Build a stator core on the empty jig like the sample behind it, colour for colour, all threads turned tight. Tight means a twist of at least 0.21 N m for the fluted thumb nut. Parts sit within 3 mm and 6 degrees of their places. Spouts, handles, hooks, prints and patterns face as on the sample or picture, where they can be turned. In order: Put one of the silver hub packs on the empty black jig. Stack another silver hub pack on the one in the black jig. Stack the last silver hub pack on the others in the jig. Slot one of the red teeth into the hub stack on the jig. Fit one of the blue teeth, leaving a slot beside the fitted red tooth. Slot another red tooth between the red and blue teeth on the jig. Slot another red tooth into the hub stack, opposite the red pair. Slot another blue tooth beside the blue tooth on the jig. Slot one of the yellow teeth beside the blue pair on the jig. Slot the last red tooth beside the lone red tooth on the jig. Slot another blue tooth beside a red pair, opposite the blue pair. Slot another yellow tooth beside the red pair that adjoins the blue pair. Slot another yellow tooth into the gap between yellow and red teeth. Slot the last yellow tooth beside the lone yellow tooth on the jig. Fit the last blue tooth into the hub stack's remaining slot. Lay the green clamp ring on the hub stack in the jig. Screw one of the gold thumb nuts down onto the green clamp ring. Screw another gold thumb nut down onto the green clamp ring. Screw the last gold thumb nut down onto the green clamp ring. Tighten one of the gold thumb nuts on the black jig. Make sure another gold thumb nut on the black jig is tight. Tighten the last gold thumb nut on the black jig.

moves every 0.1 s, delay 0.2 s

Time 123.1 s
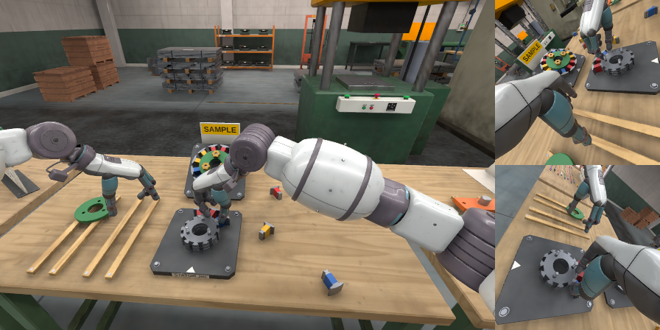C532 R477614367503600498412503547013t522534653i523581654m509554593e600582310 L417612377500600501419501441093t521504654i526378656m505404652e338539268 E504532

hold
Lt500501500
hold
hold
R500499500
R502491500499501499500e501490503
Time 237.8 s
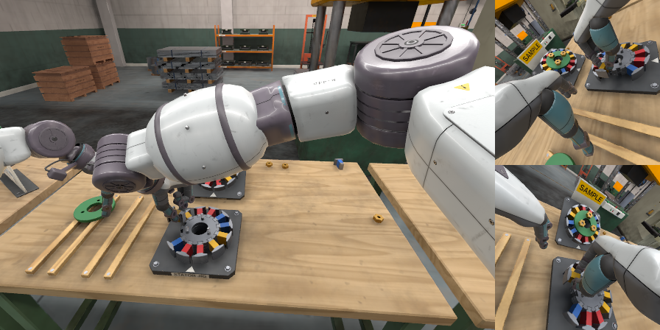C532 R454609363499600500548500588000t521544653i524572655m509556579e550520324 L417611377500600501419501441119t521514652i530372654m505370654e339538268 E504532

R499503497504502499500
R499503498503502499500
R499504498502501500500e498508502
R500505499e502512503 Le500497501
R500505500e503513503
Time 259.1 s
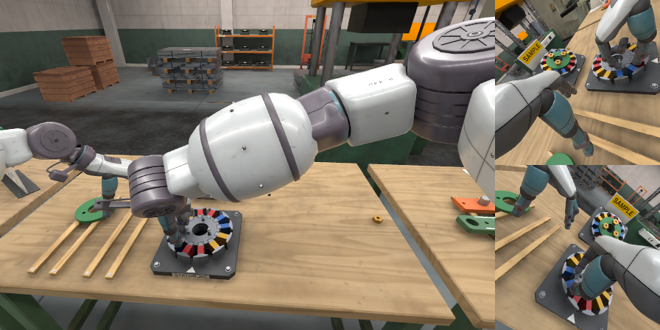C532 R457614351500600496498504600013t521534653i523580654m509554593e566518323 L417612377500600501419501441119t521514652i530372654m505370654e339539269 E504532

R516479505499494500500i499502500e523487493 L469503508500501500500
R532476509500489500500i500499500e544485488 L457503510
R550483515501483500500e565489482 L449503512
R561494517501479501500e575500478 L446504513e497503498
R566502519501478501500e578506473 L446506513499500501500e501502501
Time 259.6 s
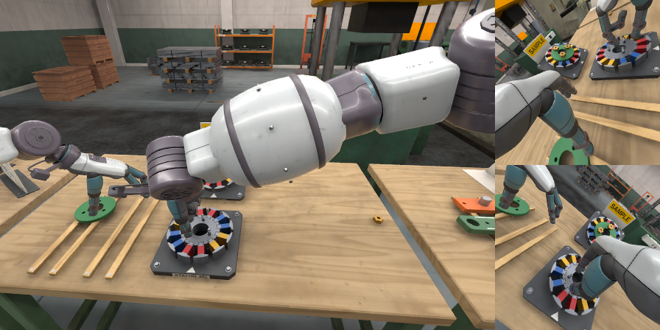C532 R465606353501600496488504599014t521534653i523583655m509554593e575513320 L404613380501600501419501442119t521514652i530372654m505370654e338540266 E504532

R566506520501478501500i500499499e574509470 L451507512e500502501
R565510519500477501500e567510468 L466511508e500504503
R563510518500477501500e560510466 L480512505e502503502
R562509518501478501500e552509467 L493507502
R559509517501480501500e543509470
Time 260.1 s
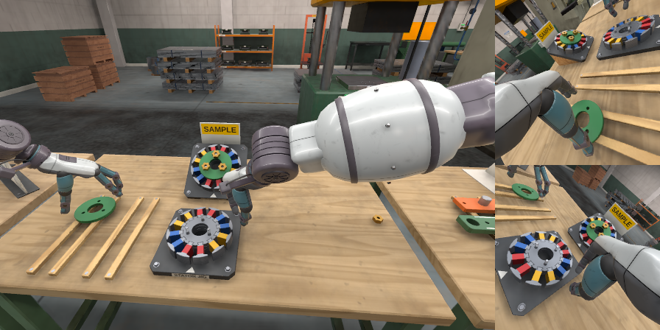C532 R498608362501600498450502587013t521534653i523582655m509554593e611515306 L381617386501600500418500442119t521514652i530372654m505370654e337542265 E504532

R545507513501485501500e531507477
R529506509500490501500e517506487
R513503505 L499501500
R504501503500498500500
hold
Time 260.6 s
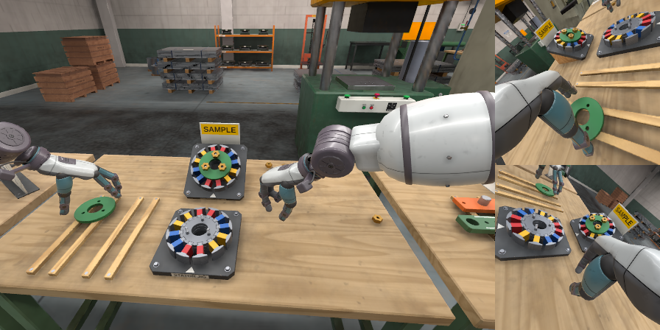C532 R520612369500600500429500570013t521534653i523582654m509554593e630519293 L380618386500600500418500442119t521514652i530372654m505370654e337543266 E504532

hold
hold
R500500499
L500501500
L500504500
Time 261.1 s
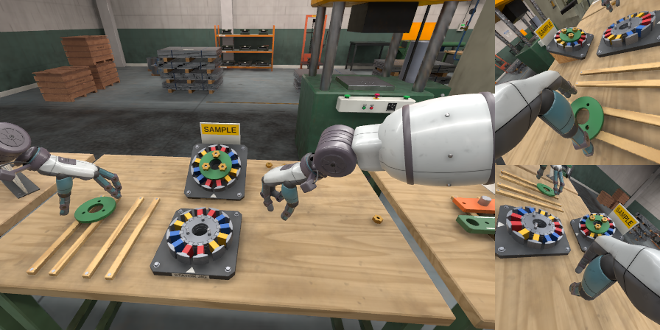C532 R521612370500600500428499570013t521534653i523582655m509554593e631520293 L380619386500600500418500442119t521514652i530372654m505370654e337543266 E504532

L501508499
L501513499500501499500
L500516499
L500512500
hold
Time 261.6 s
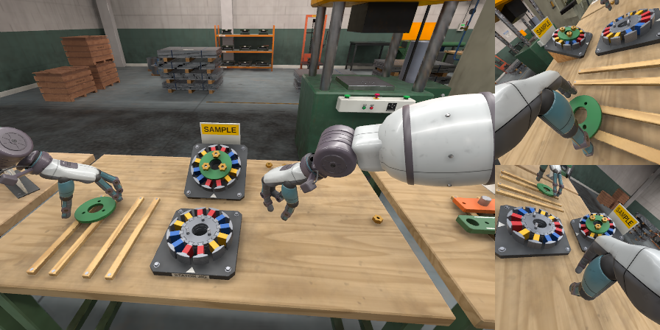C532 R521612369500600500428500570013t521534653i523582655m509554593e631520293 L380622386501600500418500443119t521514652i530372654m505370654e337543266 E504532

hold
hold
Lt500495501i500504500m500504500
Lt500494501i500505500m500505500
Lt500493501i500503500m500506500
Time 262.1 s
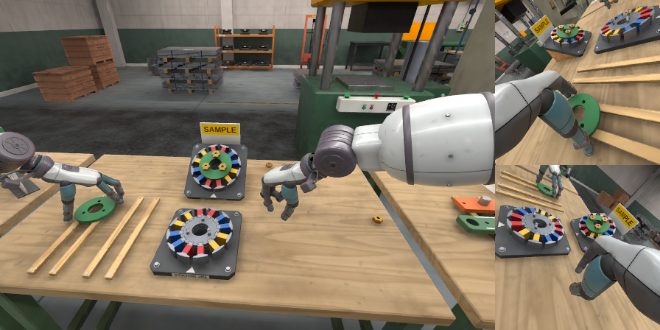C532 R521612369500600500428500570013t521534653i523582655m509554593e631520293 L380624386501600500418501443119t521514652i530372654m505370654e338545267 E504532

Lt500495501i500495499m500506500
Lt500500501m500506500
Lm500506500
Lm500501500
Lt500486503i500507502m500505501
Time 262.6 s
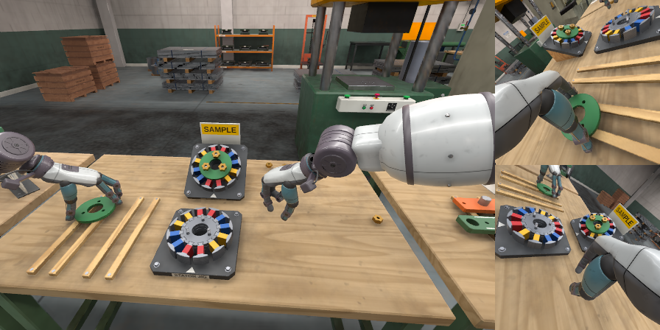C532 R521612369500600500428500570013t521534653i523582655m509554593e631520293 L380624386501600500418501443112t521509653i529375655m506378654e338545267 E504532

Lt501470504i500517503m500510500
Lt501459503i500523504m500514500
Lt501462503m500515500
Lt501462502i499522503m500516500
Lt501463502
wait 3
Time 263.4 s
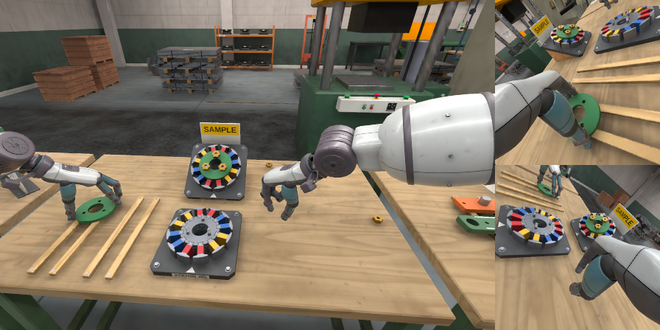C532 R521612369500600500428500570013t521534653i523582655m509554593e631520293 L380624386501600500418501443106t521505654i530378656m505379654e338544267 E504532

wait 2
L499497500
L499491500
L501479500
L505463499
L518458495501501500500
L535463489501502500500e497489494
L551477484500504500500e500490500
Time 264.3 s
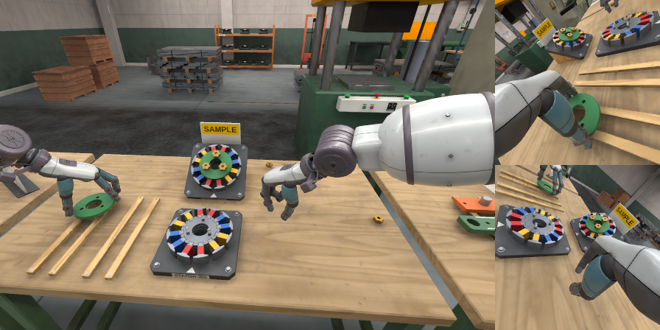C532 R521612369500600500428500570013t521534653i523582655m509554593e631520292 L381618385501600500418500443106t521504654i529378656m505379655e337543265 E504532

L559488482499505500500e502493504
L562496481499505500500e503496506
L562499480500505500500e504497508
L561499480500505499500e505496511
L562499479500506499500e507496513
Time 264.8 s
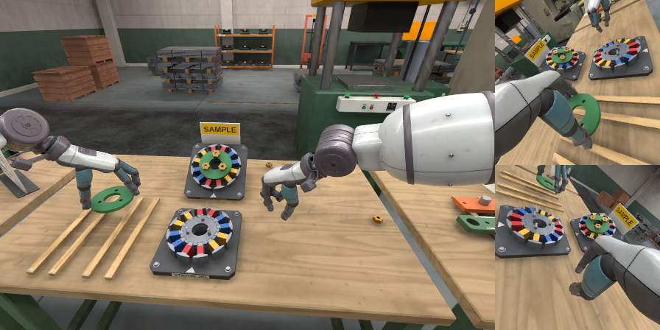C532 R521612369500600500428500570013t521534653i523582655m509554593e631520293 L405608378500600500414500448105t521504654i529378656m505379655e337539265 E504532

L562499480500506499500e508495516
L563497481500505499500e511494520
L562498480500505499500e514493523
L562498480500505500500t500464502i500523503m502516500e516493526
L557498481500505500500e517494526
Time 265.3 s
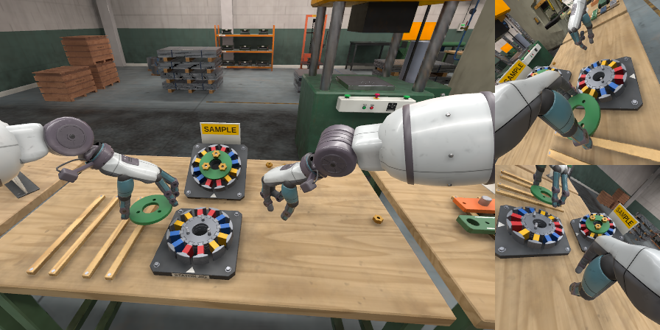C532 R521612369500600500428500570013t521534653i523582655m509554593e631520293 L436608368500600500410500456105t521504654i529378656m505379655e341537273 E504532

L551499483500504499500e517494524
L540499487500504499500e514494519
L529498491e511497515
L517498494e506499508
Le503499503
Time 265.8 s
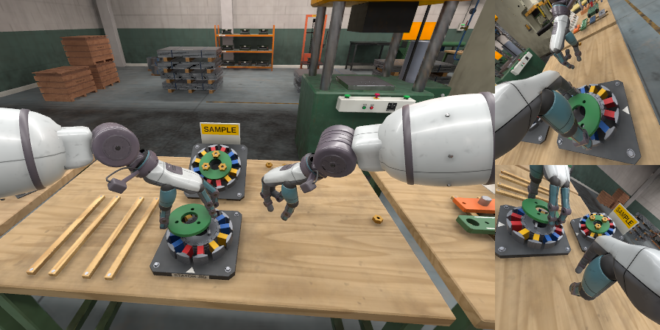C532 R521612369500600500428500570013t521534653i523582654m509554593e631520293 L463609359500600500407500464106t521505654i530379656m506379655e350533285 E504532

hold
hold
L500497500
hold
hold
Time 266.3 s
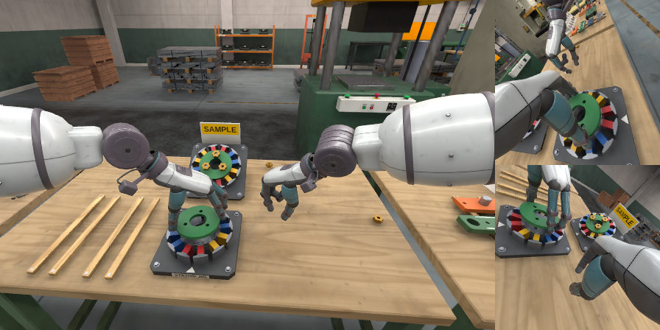C532 R521612369500600500428500570013t521534653i523582655m509554593e631520293 L468609358500600500407500464106t521505654i530379656m506379655e352533287 E504532

hold
L501499500501501500500
L501500501
L501502500
L501503500
L500503499
L500502500
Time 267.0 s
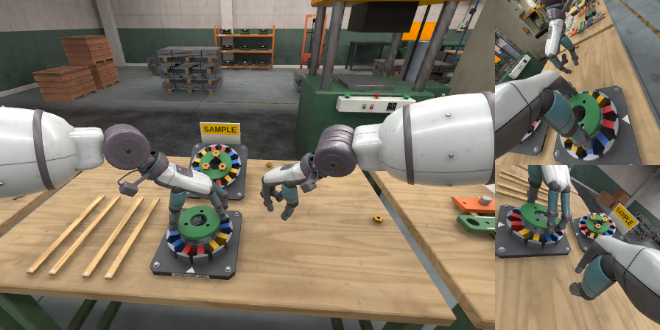C532 R521612369500600500428500570013t521534653i523582655m509554593e631520293 L468610358500600501406501465106t521505654i530379656m506379655e352533288 E504532

Lt502464502i498522503m500515500
hold
hold
hold
hold
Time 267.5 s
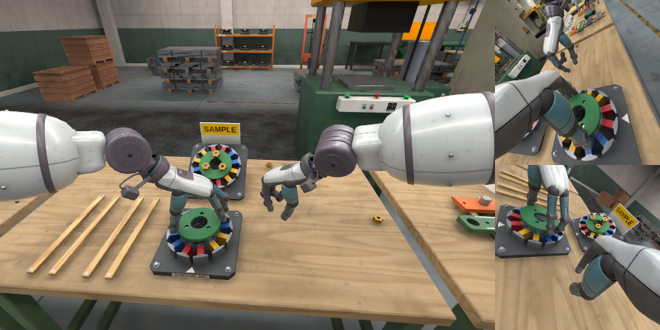C532 R521612369500600500428500570013t521534653i523582655m509554593e631520293 L468611358500600501406501465106t521505654i530379656m506379655e352534288 E504532

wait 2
L500501499
L500504500
L500507500
L500506500
hold
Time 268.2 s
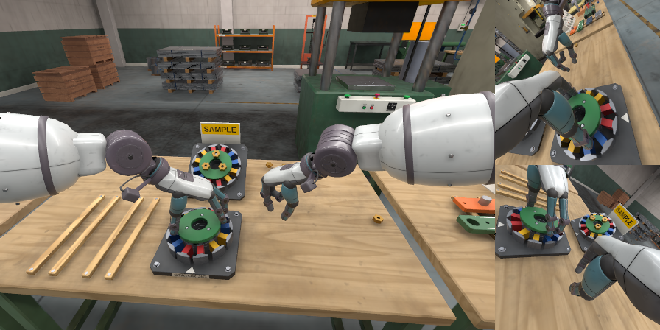C532 R521612369500600500428500570013t521534653i523582655m509554593e631520293 L468613358500600501406501465106t522505654i529379656m506380655e352535288 E504532

Lt500464502
hold
hold
R500499503500505500500t500496500i499504500 L500500500t500482502i500511502m501508500
R499498507500511500500t500495500i499506500 Lt501500500i500501500m500501500
R497495513500521500500e496508506 Lt500501500i500499500m500499500
